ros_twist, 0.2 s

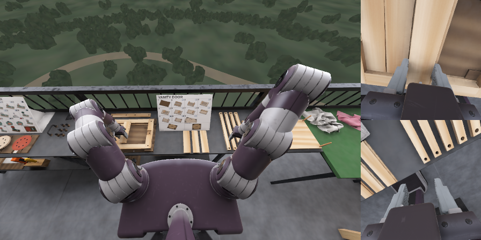R 303 -358 196, 1 0 -100, -33 -94 0, 53. L 404 425 67, -1 -1 -100, -2 -100 1, 47. Base. Camera 12 0 908, 53 -2 -85, -3 -100 0

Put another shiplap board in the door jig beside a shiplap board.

right_twist: {linear: {x: 0.000, y: 0.000, z: 0.000}, angular: {x: 0.00, y: 0.00, z: 0.00}}
right_gripper: {position: 0.053}
left_twist: {linear: {x: 0.002, y: 0.011, z: -0.018}, angular: {x: 0.00, y: 0.00, z: 0.00}}
left_gripper: {position: 0.037}
cmd_vel: {linear: {x: 0.000, y: 0.000}, angular: {z: 0.00}}
